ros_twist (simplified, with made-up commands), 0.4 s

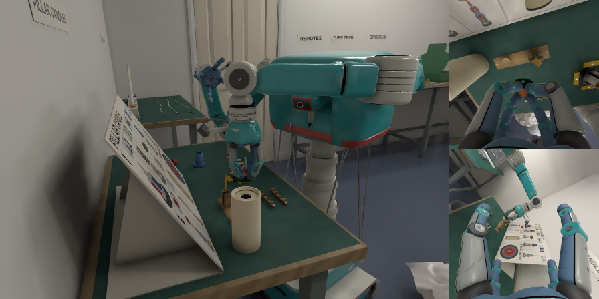R 409 -159 267, 35 93 -7, 90 -32 31, 126, tips 0 -73 123, 72 0 123, 0 72 123, -72 0 123. L 575 193 97, 1 4 -100, 24 -97 -4, 12, tips 0 11 120, 12 0 122, 0 -15 122, -13 0 122. Camera 941 646 366, -54 -77 -34, -82 58 -3

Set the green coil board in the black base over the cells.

right_twist: {linear: {x: 0.000, y: 0.000, z: 0.000}, angular: {x: 0.00, y: 0.00, z: 0.00}}
right_gripper: {position: 0.126}
right_thumb: {thumb_x: 0.000, thumb_y: 0.000, thumb_z: 0.000}
right_index: {index_x: 0.000, index_y: 0.000, index_z: 0.000}
right_middle: {middle_x: 0.000, middle_y: 0.000, middle_z: 0.000}
right_ring: {ring_x: 0.000, ring_y: 0.000, ring_z: 0.000}
left_twist: {linear: {x: -0.130, y: -0.149, z: 0.034}, angular: {x: 0.02, y: 0.01, z: 0.17}}
left_gripper: {position: 0.000}
left_thumb: {thumb_x: 0.000, thumb_y: 0.000, thumb_z: 0.002}
left_index: {index_x: 0.000, index_y: -0.003, index_z: 0.000}
left_middle: {middle_x: 0.000, middle_y: 0.000, middle_z: 0.000}
left_ring: {ring_x: 0.000, ring_y: -0.003, ring_z: 0.002}
